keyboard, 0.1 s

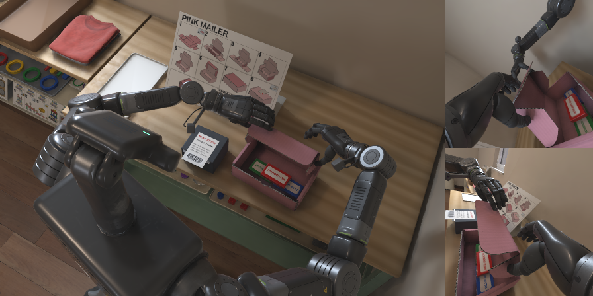R 277 995 634, -40 90 20, -26 -31 91, 68, tips 14 4 124, 21 87 125, 4 87 125, -12 88 122, -27 90 109. L 123 982 703, 71 71 0, -63 63 46, 69, tips 15 -4 124, 20 -89 125, 4 -87 125, -12 -88 121, -28 -90 109. Base. Camera 1924, 1 84 54, 100 -1 0

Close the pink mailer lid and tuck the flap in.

R> a4 f6 s7 i3 q1 x16 L> a5 f8 s7 i2 e2 l1 x15 thumb 1 -1 0
